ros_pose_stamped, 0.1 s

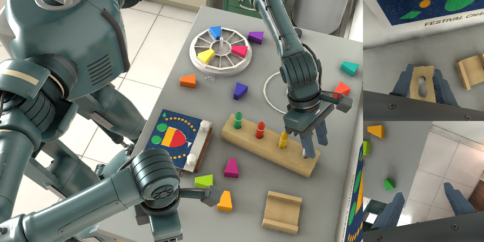R 382 -344 961, 4 2 -100, 53 -85 1, 72. L 615 -12 871, 39 -18 -90, -43 -90 -1, 35. Base. Camera 537 -687 1830, -19 55 -82, 94 33 -1
right_pose: {position: {x: 0.3824, y: -0.3439, z: 0.9615}, orientation: {x: -0.961, y: -0.277, z: -0.023, w: 0.004}}
right_gripper: {position: 0.0720}
left_pose: {position: {x: 0.6149, y: -0.0123, z: 0.8712}, orientation: {x: 0.951, y: -0.215, z: 0.216, w: 0.044}}
left_gripper: {position: 0.0355}
base: {forward: 0.0000, left: 0.0000, turn_left: 0.000}

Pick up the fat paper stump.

left_pose: {position: {x: 0.6140, y: -0.0126, z: 0.8522}, orientation: {x: 0.951, y: -0.215, z: 0.216, w: 0.044}}
